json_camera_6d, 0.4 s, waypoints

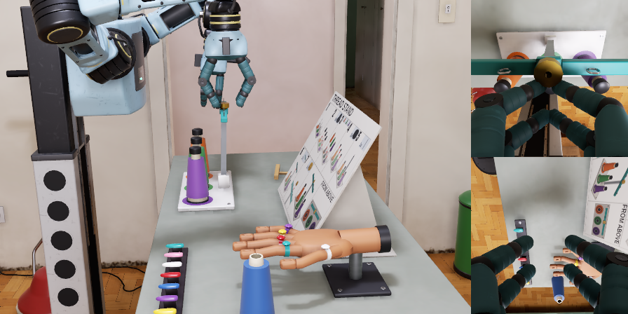R -16 -115 1156, 3 96 27, 100 -3 2, 32, tips 18 -24 131, 19 24 131, -19 24 131, -19 -24 131. L -64 -139 1510, -9 96 28, 1 28 -96, 4, tips 18 10 127, 19 -11 129, -19 -5 126, -19 5 126. Base. Camera 510, -3 -96 -27
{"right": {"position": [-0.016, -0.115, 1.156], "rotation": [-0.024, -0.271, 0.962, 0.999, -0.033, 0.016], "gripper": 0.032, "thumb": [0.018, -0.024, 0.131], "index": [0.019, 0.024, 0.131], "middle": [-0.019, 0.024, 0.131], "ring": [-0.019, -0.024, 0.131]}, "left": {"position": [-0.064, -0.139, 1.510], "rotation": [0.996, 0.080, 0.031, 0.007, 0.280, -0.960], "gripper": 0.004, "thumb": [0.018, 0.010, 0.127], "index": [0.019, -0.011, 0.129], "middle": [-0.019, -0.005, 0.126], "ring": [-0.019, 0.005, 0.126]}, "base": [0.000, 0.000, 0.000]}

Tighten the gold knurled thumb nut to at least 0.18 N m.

{"right": {"position": [-0.014, -0.115, 1.156], "rotation": [-0.024, -0.272, 0.962, 0.999, -0.030, 0.016], "gripper": 0.032, "thumb": [0.019, -0.024, 0.130], "index": [0.019, 0.025, 0.131], "middle": [-0.019, 0.025, 0.131], "ring": [-0.019, -0.024, 0.131]}, "left": {"position": [-0.057, -0.141, 1.510], "rotation": [0.997, 0.078, 0.010, -0.013, 0.278, -0.961], "gripper": 0.000, "thumb": [0.019, -0.006, 0.121], "index": [0.019, 0.018, 0.112], "middle": [-0.019, 0.017, 0.113], "ring": [-0.019, -0.018, 0.113]}, "base": [0.000, 0.000, 0.000]}
